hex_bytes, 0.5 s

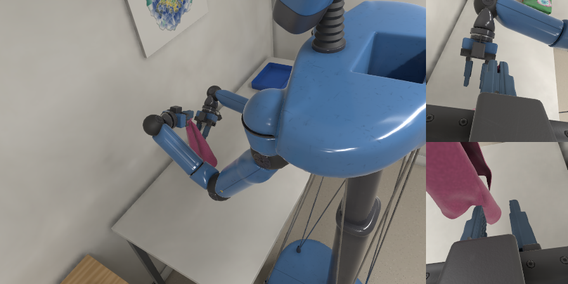R -228 1001 1115, -42 57 -71, -86 0 51, 34. L -226 796 1037, 44 47 77, 87 0 -50, 2. Base. Camera 2086, -11 68 73, 99 16 0

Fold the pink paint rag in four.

800800800800800800A4A800800800800800800FFF800800800
